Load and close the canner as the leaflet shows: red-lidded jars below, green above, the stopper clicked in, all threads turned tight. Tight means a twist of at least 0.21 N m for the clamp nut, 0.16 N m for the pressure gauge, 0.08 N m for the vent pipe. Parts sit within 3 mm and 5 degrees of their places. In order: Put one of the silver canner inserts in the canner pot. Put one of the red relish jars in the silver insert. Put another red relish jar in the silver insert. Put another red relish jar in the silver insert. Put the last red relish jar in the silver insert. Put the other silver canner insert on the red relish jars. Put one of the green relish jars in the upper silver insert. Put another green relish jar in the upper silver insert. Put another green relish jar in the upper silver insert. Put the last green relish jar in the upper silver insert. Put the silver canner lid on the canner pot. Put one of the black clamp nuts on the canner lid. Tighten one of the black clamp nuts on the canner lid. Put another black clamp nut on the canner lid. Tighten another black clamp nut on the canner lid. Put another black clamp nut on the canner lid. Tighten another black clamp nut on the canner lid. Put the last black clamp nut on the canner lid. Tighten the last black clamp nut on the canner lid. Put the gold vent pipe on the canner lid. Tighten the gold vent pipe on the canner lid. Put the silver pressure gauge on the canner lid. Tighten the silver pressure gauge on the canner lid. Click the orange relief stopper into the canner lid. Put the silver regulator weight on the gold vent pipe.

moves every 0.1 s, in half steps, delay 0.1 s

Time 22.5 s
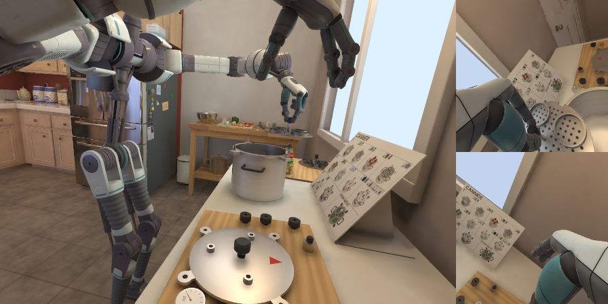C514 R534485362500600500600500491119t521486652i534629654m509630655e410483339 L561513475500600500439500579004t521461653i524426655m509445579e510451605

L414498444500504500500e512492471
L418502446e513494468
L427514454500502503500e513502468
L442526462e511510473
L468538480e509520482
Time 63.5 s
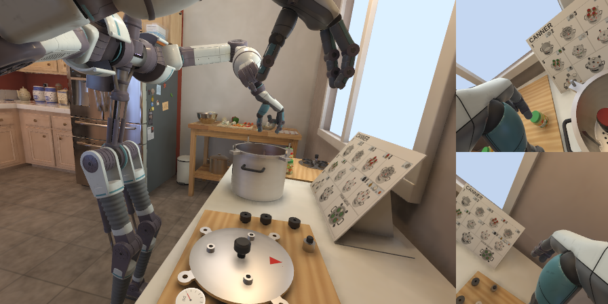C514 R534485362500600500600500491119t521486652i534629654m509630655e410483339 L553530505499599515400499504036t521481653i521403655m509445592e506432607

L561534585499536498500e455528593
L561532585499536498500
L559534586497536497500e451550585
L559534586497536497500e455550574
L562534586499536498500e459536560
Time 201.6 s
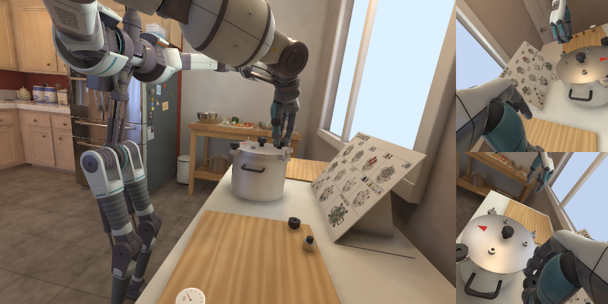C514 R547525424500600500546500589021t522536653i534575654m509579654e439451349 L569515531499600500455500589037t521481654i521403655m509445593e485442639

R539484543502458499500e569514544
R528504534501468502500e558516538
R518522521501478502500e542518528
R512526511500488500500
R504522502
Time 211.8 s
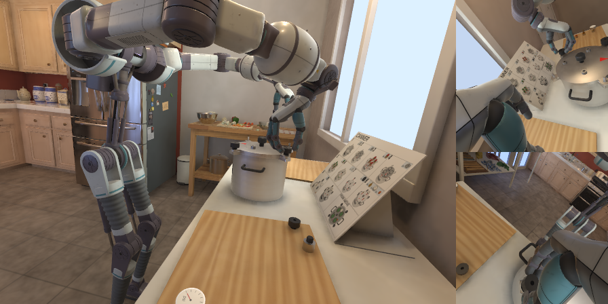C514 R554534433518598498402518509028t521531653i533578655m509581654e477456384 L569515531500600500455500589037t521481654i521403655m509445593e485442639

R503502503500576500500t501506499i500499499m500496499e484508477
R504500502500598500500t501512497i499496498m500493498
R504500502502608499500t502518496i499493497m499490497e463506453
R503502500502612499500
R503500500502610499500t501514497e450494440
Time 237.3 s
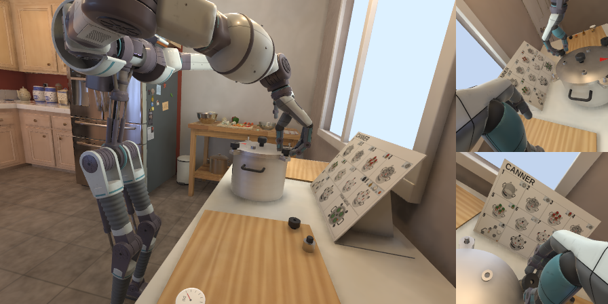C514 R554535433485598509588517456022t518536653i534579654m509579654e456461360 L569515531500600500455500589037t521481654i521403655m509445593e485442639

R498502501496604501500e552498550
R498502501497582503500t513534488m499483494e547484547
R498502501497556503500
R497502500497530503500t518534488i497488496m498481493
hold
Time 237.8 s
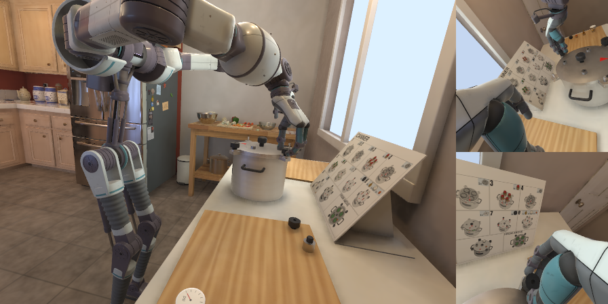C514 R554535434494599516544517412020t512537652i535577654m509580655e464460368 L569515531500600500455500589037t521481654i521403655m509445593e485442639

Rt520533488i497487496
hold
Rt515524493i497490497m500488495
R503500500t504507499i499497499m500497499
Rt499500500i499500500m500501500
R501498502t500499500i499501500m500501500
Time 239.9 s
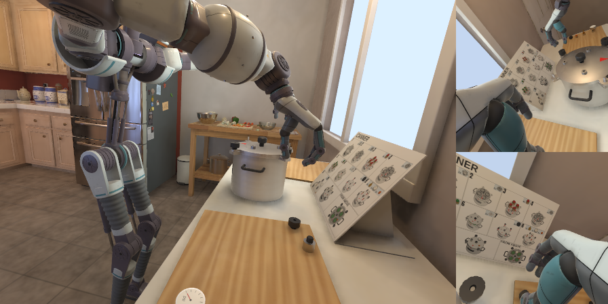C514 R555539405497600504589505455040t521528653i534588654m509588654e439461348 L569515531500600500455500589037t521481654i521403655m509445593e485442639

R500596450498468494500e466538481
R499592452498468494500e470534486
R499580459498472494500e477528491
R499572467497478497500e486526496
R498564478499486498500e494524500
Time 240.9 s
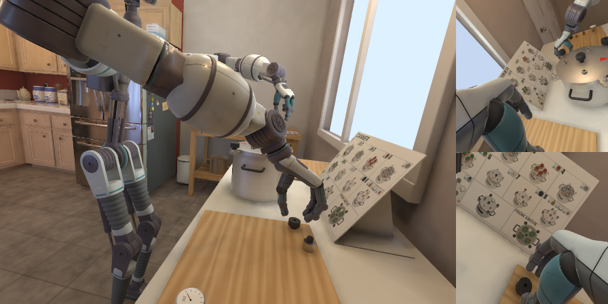C514 R555571392500600500599500485040t521528653i534588654m509588654e433472346 L570515531500600500455500589037t521481654i521403655m509445593e485442639

R498502501
hold
hold
R500502500
R501508504
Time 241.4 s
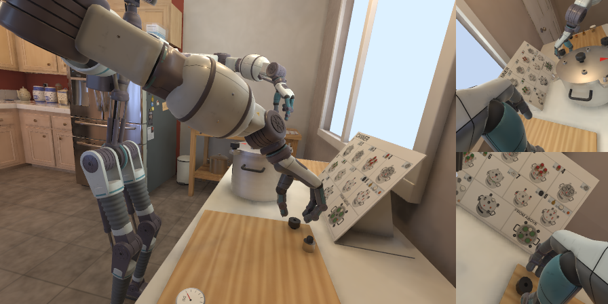C514 R555571392500600500599500484040t521528653i534588654m509588654e433473346 L570515531500600500455500589037t521481654i521403655m509445593e485442639

R501516507
R502522506
R501522502
R500518500
R500514500
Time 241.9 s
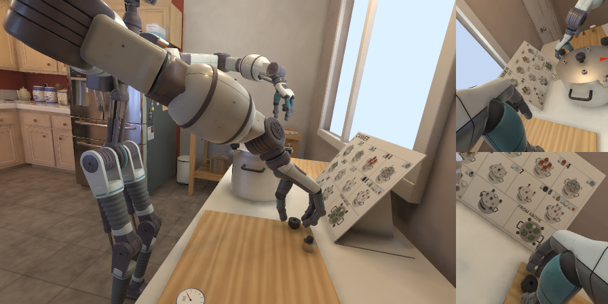C514 R555576393500600500599500484040t521528653i534588654m509588654e434475347 L570515531500600500455500589037t521481654i521403655m509445593e485442639

hold
hold
hold
Rt500503500i500497500m500497500
Rt500504500i500495500m500495500
Rt500504500
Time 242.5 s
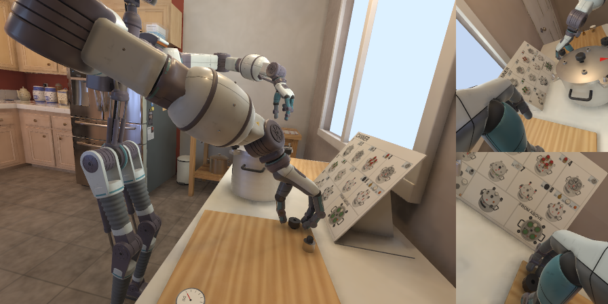C514 R555577393500600500599500484037t521529653i534587654m509587654e435476347 L569515531500600500455500589037t521481654i521403655m509445593e485442639

Rt500504500i500495500m500495500
Rt500504500i500495500m500495500
Ri500495500m500495500
Rt500499500i500495500m500499500
Ri500495500m500501500
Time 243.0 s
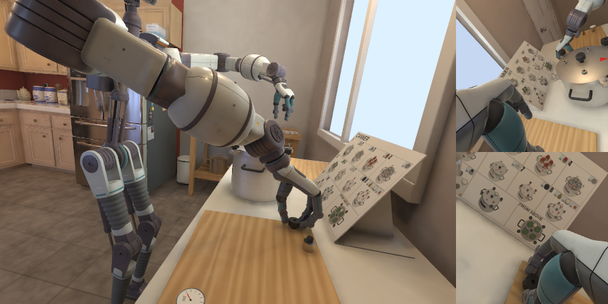C514 R555577393500600500599500484026t522533653i534579655m509580655e435476347 L569515531500600500455500589037t521481654i521403655m509445593e485442639

Rt500504499i499499499m500498499
Rt501512498i499498499m500495498
Rm500494498
Rt501511497i499496499m500494498
R500492500t500511497
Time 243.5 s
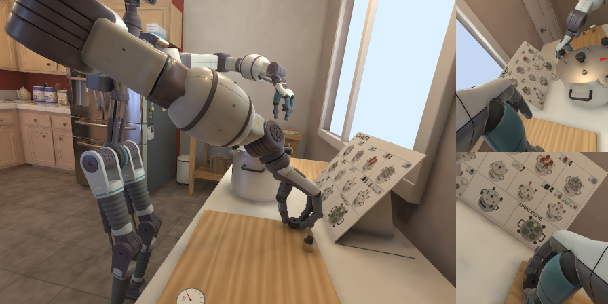C514 R555577393500600500599500484023t522536653i534578654m509580654e435476347 L569515531500600500455500589037t521481654i521403655m509445593e485442639

R500480500t500512497i499494498m500492498
R501460504500498500500
R501446510498496501500e498468494
R504432520498490501500e500460494
R505422535501482502500t501513497m499492497e502460496
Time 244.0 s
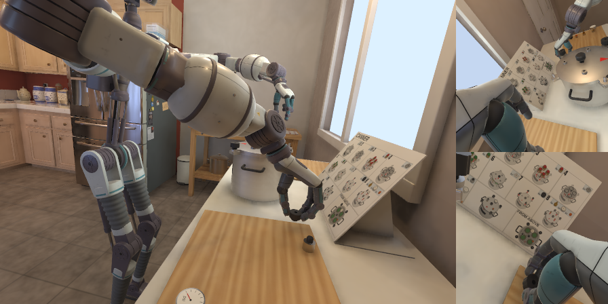C514 R556568394500600500599499487022t522535653i533577654m509580655e434470346 L569515531500600500455500589037t521481654i521403655m509445593e485442639

R506416545501476502500t501514497e504460499
R508414550500474500500t501516496i499494499m499491497e507458502
R508414553500472500500t501517495i499493498m500490496
R508414553501472502500
R509416555501472502500
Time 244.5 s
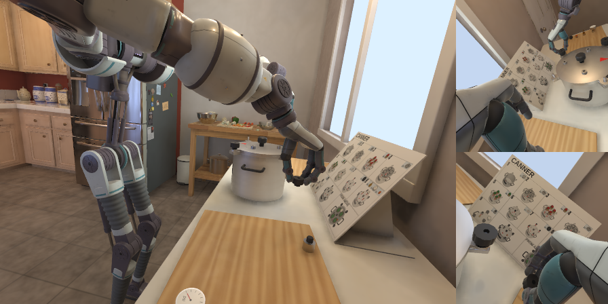C514 R557545407501600499599499510022t522536653i533577654m509580655e436460346 L569515531500600500455500589037t521481654i521403655m509445593e485442639

R509418558501470502500m499490496e520462512
R511426566501466502500e527466517
R513440578501460502500e538478523
R515462589501454502500e547490531
R516482594501450502500e554502536
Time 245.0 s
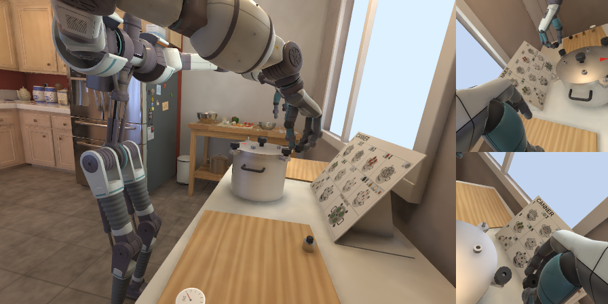C514 R560525426500600499591500542022t522536653i533577654m509580655e444453352 L569515531500600500455500589037t521481654i521403655m509445593e485442639

R517490598503450500500e557512541
R514498598503450500500e561520545
R516494596503450500500e564522551
R516496594501450502500e565524555
R514498588500454500500e562526558
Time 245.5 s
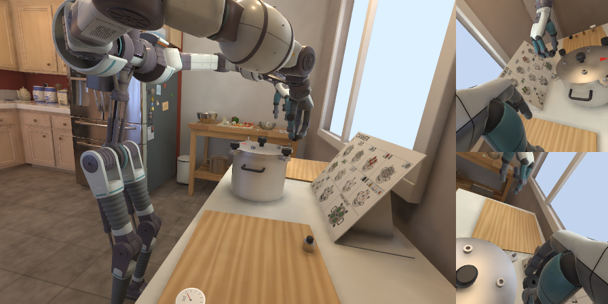C514 R564523452500600500561500579022t522536653i533577654m509580655e461457365 L570515531500600500455500589037t521481654i521403655m509445593e485442639

R512500579500458500500e555524556
R510504562502468499500e543520548
R505524540501480502500e528522534
R503530519500490500500
R501526504502496499500
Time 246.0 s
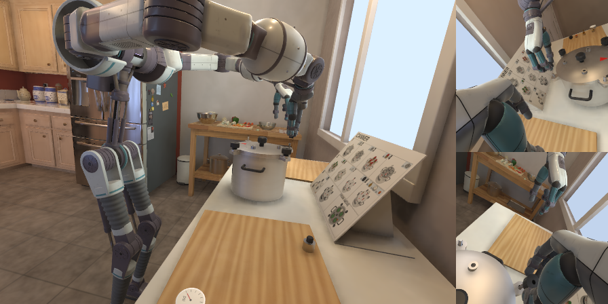C514 R567526469500600500535501594022t522536653i533577654m509580655e472463376 L570515531500600500455500589037t521481654i521403655m509445593e485442639

R500516500
hold
R500500500
hold
hold
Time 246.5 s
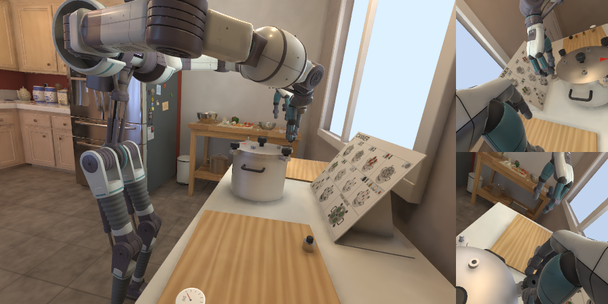C514 R567529469500600500534500594022t522536653i533577654m509580655e471465376 L569515531500600500455500589037t521481654i521403655m509445593e485442639

Rt500516496
R500500500
R497502503500500497500
R497506505500500494500
R498508504500500494500
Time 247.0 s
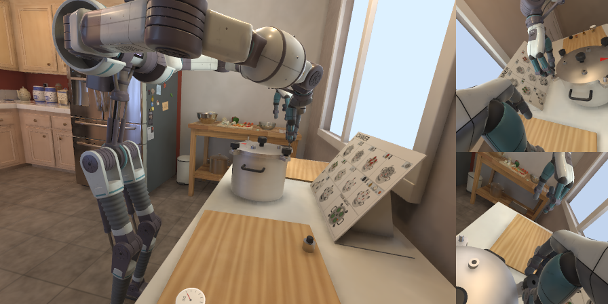C514 R567530470502600500534499594022t521536653i533577654m509580655e471465375 L570515531500600500455500589037t521481654i521403655m509445593e485442639

R498510501
R500514500
R500516500
R500516500
R500516500
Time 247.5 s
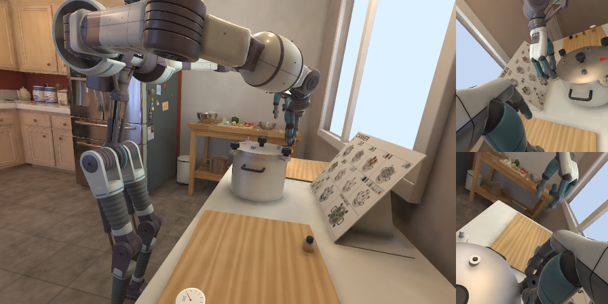C514 R567533470503600501534498594022t521536653i533577654m509579655e471467375 L570515531500600500455500589037t521481654i521403655m509445593e485442639

hold
Ri500495498
hold
hold
R504506499500516503500e499486498
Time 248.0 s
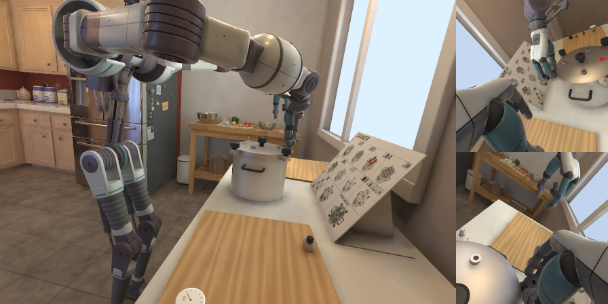C514 R566534470504600501534498594022t521536653i534577654m509579654e471467375 L569515531500600500455500589037t521481654i521403655m509445593e485442639

R506506498498532507500
R505506496500546506500
R503508497500556503500
R502508496500560500500
R502508496500558500500e492476491
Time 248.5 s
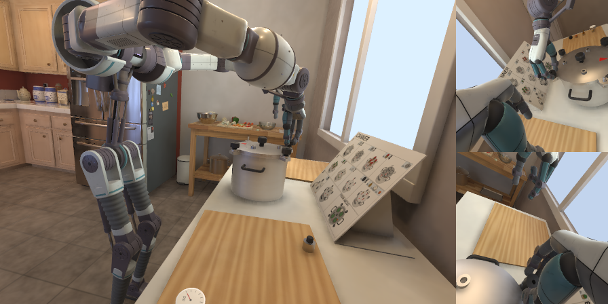C514 R567534470500600500570500571022t522536653i534577653m509579654e469458373 L569515531500600500455500589037t521481654i521403655m509445593e485442639

R502508496500558500500e495510494
R502508496497558500500e499518498
R502508496497562500500e506508508
R502508496499570498500e514504517
R502508496499576498500e523506528
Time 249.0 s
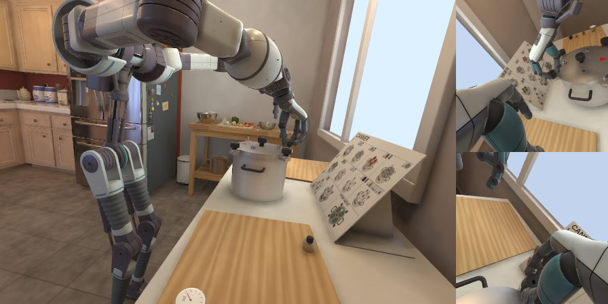C514 R567534471500600501598500522022t522536653i534577654m509579654e470459374 L569515531500600500455500589037t521481654i521403655m509445593e485442639

R500508494497584500500e535508541
R500508494496594501500e546508561
R502508496496602501500e554510577
R502508496494606500500e556514589
R500506494494606500500e556520594
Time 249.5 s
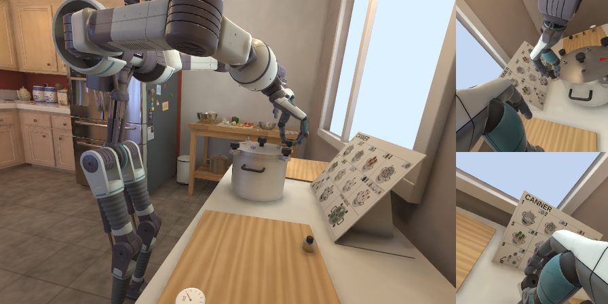C514 R567534471500600502579501439022t522536653i534577653m509579654e482462390 L569515531500600500455500589037t521481654i521403655m509445593e485442639

R500506494496604501500e550514597
R499506496496586501500e541490586
R499506496496562501500e530466566
R499504496496536501500
R499504496e508490519
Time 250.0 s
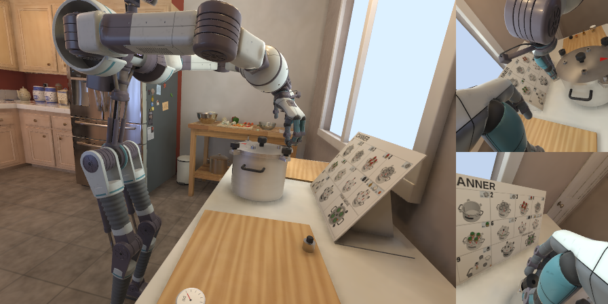C514 R567534471501600501523501403022t522536653i534577653m509579654e491459408 L569515531500600500455500589037t521481654i521403655m509445593e485442639

hold
hold
R497502497498498501500t499514496i499496500m500491497e500490500
R497500500498494501500t499506499i500498500m500496499e499478498
R497500500500490500500t500499500i500500499m499500500e497474497
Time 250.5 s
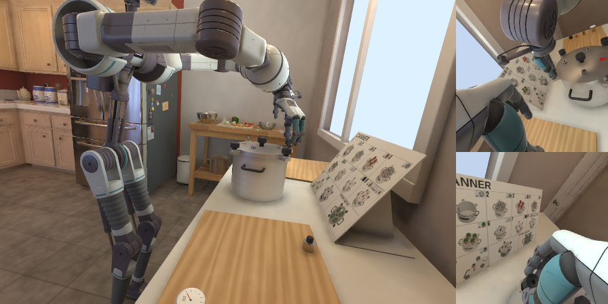C514 R567534471500600500524500403022t522536653i534577654m509580654e491456409 L570515531500600500455500589037t521481654i521403655m509445593e485442639

R496502498500486500500i500500499m500501500e496474493
R497502497500480500500t500499500i500501500
R499502498501472502500i500501500m500501500
R499500498503458503500t499499500i500502500m500502500
R500500497505440503500t499496500i500504500m500504500
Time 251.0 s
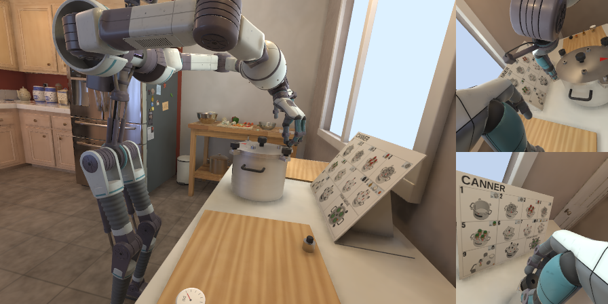C514 R567534471499600500547501412027t523533653i535580654m509581655e489452404 L570515531500600500455500589037t521481654i521403655m509445593e485442639

R500502497508416504500
R500502497508396506500
R499500496508396506500t499500500i499502500m500501500e448498413
R500500497508404506500m500501500
R503500500506410508500i499502501e463494450
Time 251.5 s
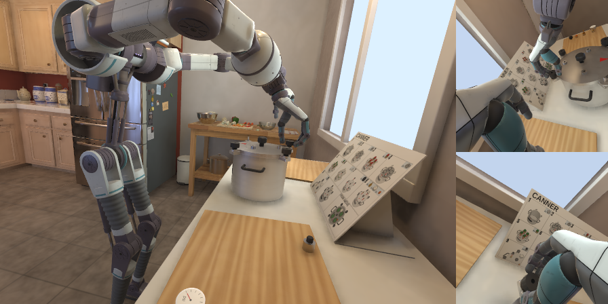C514 R567534470492600500598508479034t522530653i534584654m509585655e478450384 L569514531500600500455500589037t521481654i521403655m509445593e485442639

R503502500505418509500e476474471
R503498500504424507500e486462486
R503500500502428506500e494460500
R501498502502432506500e500482503
R504494502502434506500
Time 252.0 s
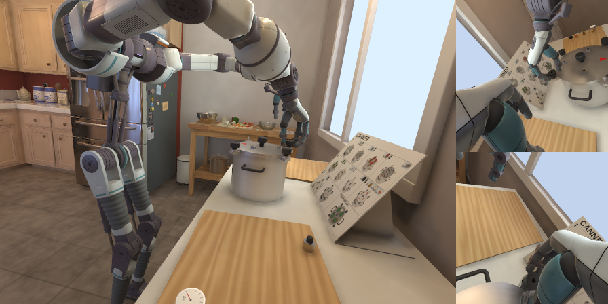C514 R567534470488599491586515548035t521530653i534585655m509586655e475443382 L570514531500600500455500589037t521481654i521403655m509445593e485442639

R501500502501434504500
R500502500501432504500e508546504
R500500500500428503500
R500498503500426503500
R497500503500422503500e522546529
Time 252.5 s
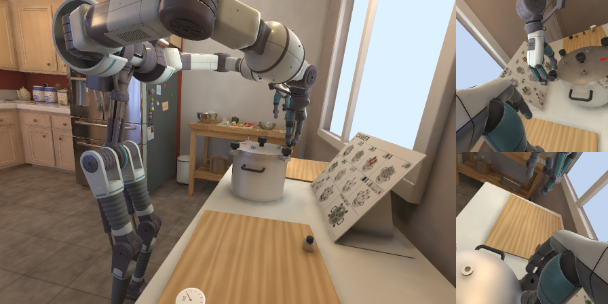C514 R567534470494598483539518591035t521530653i534585655m509586655e477455384 L569515531500600500455500589037t521481654i521403655m509445593e485442639

R498500501501416502500
R498500501501410502500e532532551
R498502501500404503500
R498498501500398503500e540514576
R498500501500392503500
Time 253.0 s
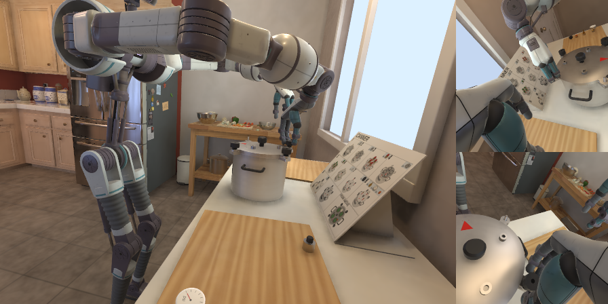C514 R567534470509599485456517588035t521530653i534585655m509586655e485463397 L570515531500600500455500589037t521481654i521403655m509445593e485442639

R499498498498388501500e538498583
R497502500497386503500
R499498498496386501500e528484571
R499500498496386501500
R500498497497390500500e514474538
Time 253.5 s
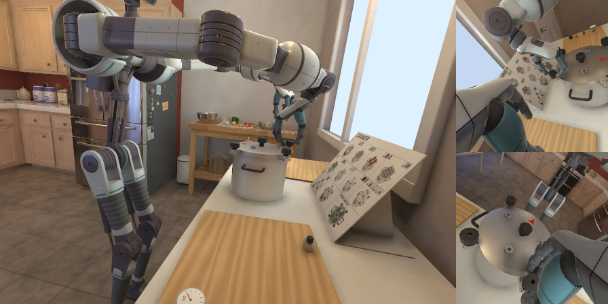C514 R567534470518598501402518503035t521530653i534585655m509586655e493461414 L570515531500600500455500589037t521481654i521403655m509445593e485442639

R499500498497414503500
R500498497496442501500
R500500500497472500500
hold
hold
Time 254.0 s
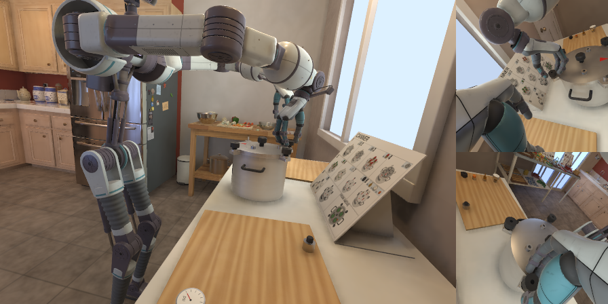C514 R567534470516598508411517458035t521530653i534585655m509586655e493458417 L569515531500600500455500589037t521481654i521403655m509445593e485442639

hold
R500500500500502500500t500503500i500497500m500498500
R500500500500506500500t500506500i500494500m500495500
R500500500500512500500t500506500i500494500m500495500
R500500500500514500500t500505500i500494500m500495500
R500500500500520500500t500500499i500499500m500494500
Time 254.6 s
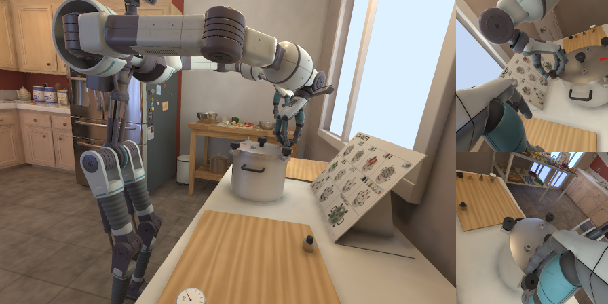C514 R567534470516598506409517464027t521534654i534581655m509581655e494459417 L569515531500600500455500589037t521481654i521403655m509445593e485442639

R500500500500528500500t501505499i499496499m500498499e500500497
R500502500500542500500t502513497i499494498m500496498
R501500502500560500500t503520495i499491497m500494496
R501500502500584500500t503520495i499491497m499492497e491514476
R501500502499604498500i498490497
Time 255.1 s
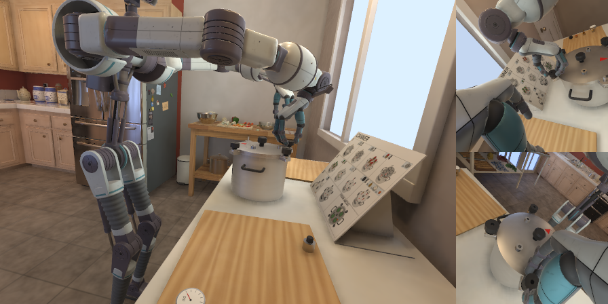C514 R567534470517599499402517504024t521535653i534579655m509580654e493462414 L570515531500600500455500589037t521481654i521403655m509445593e485442639

R501500502500612497500e478512443
R501502502502614499500m500491497
R503502500502612499500e467502420
R503502500502610499500
R503502500503604497500e461476423
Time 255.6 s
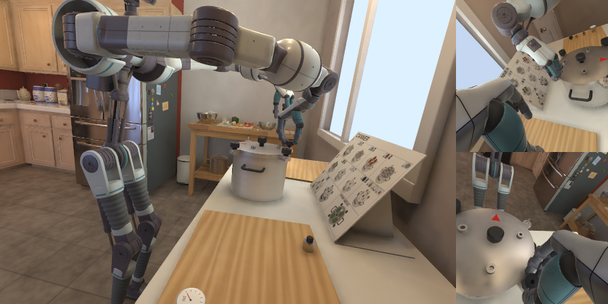C514 R567534470507598483454519587024t521535653i534579655m509580654e486463397 L569515531500600500455500589037t521481654i521403655m509445593e485442639

R503502500502598496500e462460433
R502502499500592497500
R502502499502586499500e471460456
R503502497500580497500
R503504497500576497500e480442480
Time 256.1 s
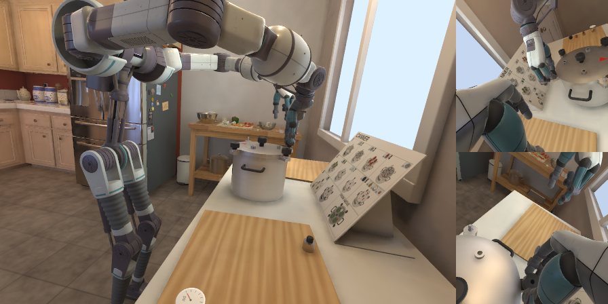C514 R567534470492598483538518591024t521535654i534579655m509580654e478451385 L569515531500600500455500589037t521481654i521403655m509445593e485442639

R500504497500572497500
R500504497499570498500
R502504496499570498500
R502504496497568500500e500458513
R500504497497568500500e504500505
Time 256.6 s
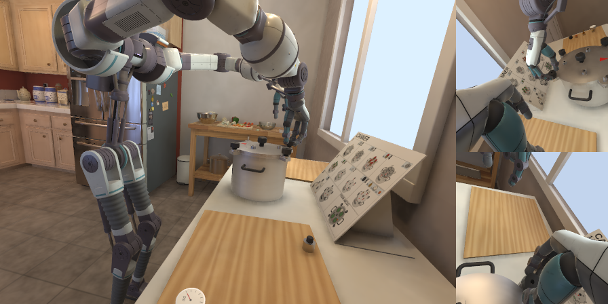C514 R567534470484598493587517547024t521535654i534579655m509579654e476437385 L569515531500600500455500589037t521481654i521403655m509445593e485442639

R500504497496570498500e505542493
R499504496496578498500e511542504
R499504496497586500500
R500504497496594501500
R499504498496604501500e533492558
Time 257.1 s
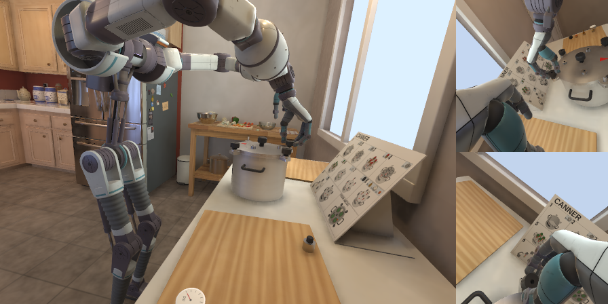C514 R567534470483598506595517476024t522535654i534579655m509579654e479444388 L569515531500600500455500589037t521481654i521403655m509445593e485442639

R497504497496608501500
R497502497496612501500e539504572
R497502497494600502500
R499502498494574502500
R499502498497544503500
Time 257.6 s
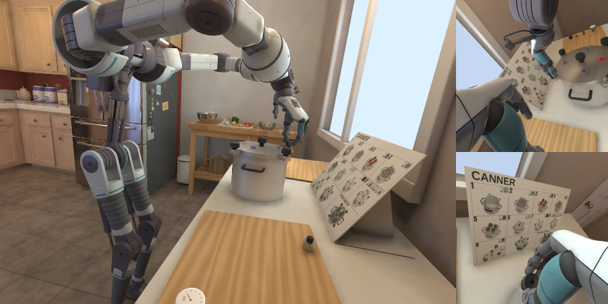C514 R567534470495598517535518408024t521535654i534579655m509579654e488445403 L569515531500600500455500589037t521481654i521403655m509445593e485442639

R499502498498520501500
hold
hold
hold
R500502500500494503500t501511498i499495499m500496499e500492503
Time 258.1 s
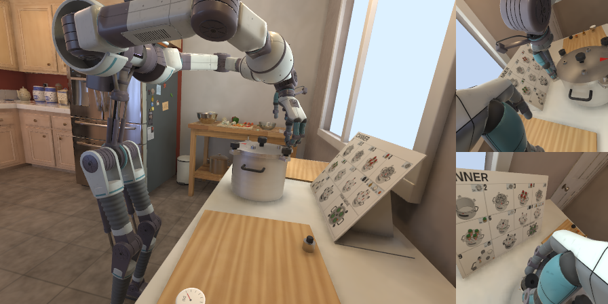C514 R567534470497599517521517404024t521535654i534579655m509579654e488446405 L569515531500600500455500589037t521481654i521403655m509445593e485442639

R500502500500490503500t500501500i500499500m500499500
R500502500500490500500t500499500i500501500m500501500
R500502500500486500500
R500502500500480500500t500500499i500501500m500501500
R500502500500472500500t500499500i500501500m500502500
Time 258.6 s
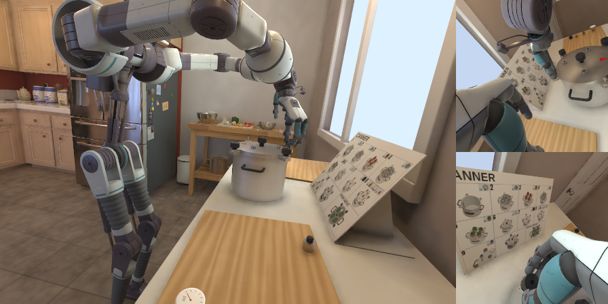C514 R567534470495599516531517406027t521532654i534580655m509580654e488445404 L569515531500600500455500589037t521481654i521403655m509445593e485442639

R501500502501458502500t500496500i500504500m500505500
R501500502501440502500t500496500i500506500e482488466
R503500500503416500500t500498500i500505499
R501500502503398500500t500501500i500502500e466494437
R500500500504396499500m500501500e465494440
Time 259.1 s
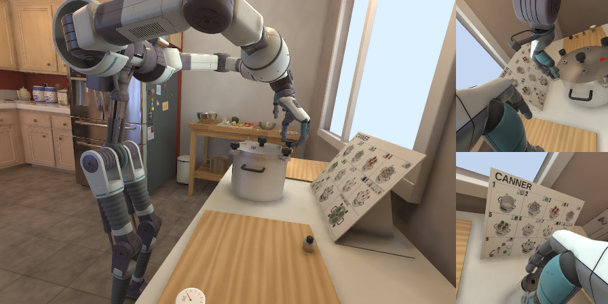C514 R567534470486598510577517438036t521529654i534587654m509585654e482443394 L570515531500600500455500589037t521481654i521403655m509445593e485442639

R501500502504400499500i500499500e468492449
R501500502504408499500
R500500503506418500500e478512464
R500500503504422502500
R501498502503426500500
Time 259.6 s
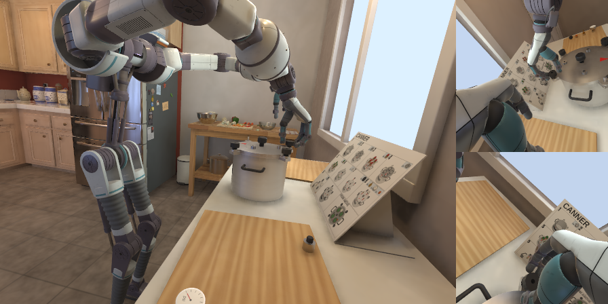C514 R567534470483598495596518519035t521530654i534586654m509586654e476444384 L569515531500600500455500589037t521481654i521403655m509445593e485442639

R500502500503428500500
R500500500504428502500e498536488
R498500501504428502500
R500500503504428502500e508532506
R500498503503430500500
